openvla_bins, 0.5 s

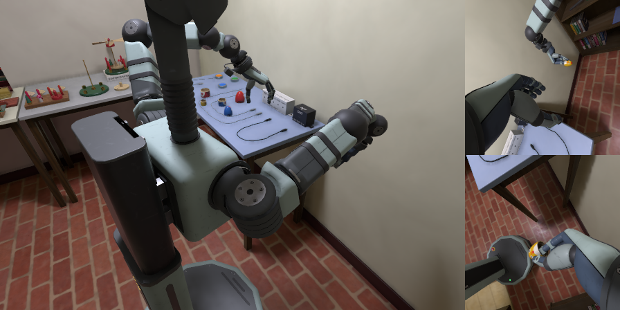R 327 38 892, -75 66 -2, 20 25 95, 0, tips 12 34 104, 14 45 105, 5 38 53, -8 36 47. L 93 -192 888, 4 82 58, -100 -1 8, 58, tips 13 -4 105, 18 -74 106, 3 -75 105, -10 -75 102. Base. Camera 1416, -3 -81 -59

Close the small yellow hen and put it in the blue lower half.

121 109 124 134 126 199 2 128 128 128 128 128 128 128 128 128 128 128 128 157 148 124 104 114 73 183 128 128 128 128 128 128 128 128 128 128 128 128 128 128 128
